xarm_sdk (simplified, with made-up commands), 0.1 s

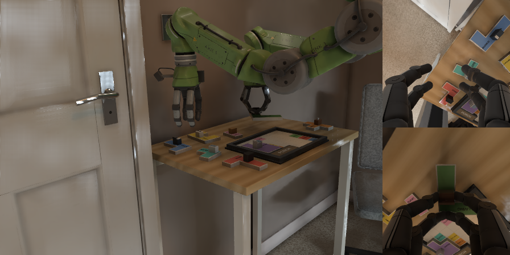R 551 -81 884, 1 0 -100, -69 -73 -1, 19, tips 18 -16 145, 18 18 146, -18 4 140, -18 -6 141. L 488 298 936, -1 0 -100, 58 -82 0, 51, tips 18 34 147, 18 -33 146, -18 -33 146, -18 33 146. Base. Camera -219 892 1162, 73 -63 -26, -66 -75 -5
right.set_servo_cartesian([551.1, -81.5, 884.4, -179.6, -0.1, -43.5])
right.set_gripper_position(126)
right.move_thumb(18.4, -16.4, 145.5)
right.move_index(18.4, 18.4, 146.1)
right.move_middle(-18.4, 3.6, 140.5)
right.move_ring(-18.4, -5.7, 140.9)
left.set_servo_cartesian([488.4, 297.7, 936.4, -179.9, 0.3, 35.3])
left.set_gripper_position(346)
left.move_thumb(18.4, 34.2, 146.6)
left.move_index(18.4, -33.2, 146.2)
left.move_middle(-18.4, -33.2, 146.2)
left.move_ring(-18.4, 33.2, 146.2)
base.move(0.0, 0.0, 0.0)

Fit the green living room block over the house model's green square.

right.set_servo_cartesian([536.9, -86.8, 884.3, -180.0, 0.0, -64.2])
right.set_gripper_position(25)
right.move_thumb(18.4, 17.1, 125.7)
right.move_index(18.4, -30.8, 112.9)
right.move_middle(-18.4, -27.9, 117.3)
right.move_ring(-18.4, 26.5, 117.9)
left.set_servo_cartesian([488.3, 297.9, 936.4, -179.8, 0.2, 35.3])
left.set_gripper_position(345)
left.move_thumb(18.4, 34.0, 146.6)
left.move_index(18.4, -33.6, 146.3)
left.move_middle(-18.4, -33.6, 146.3)
left.move_ring(-18.4, 33.6, 146.3)
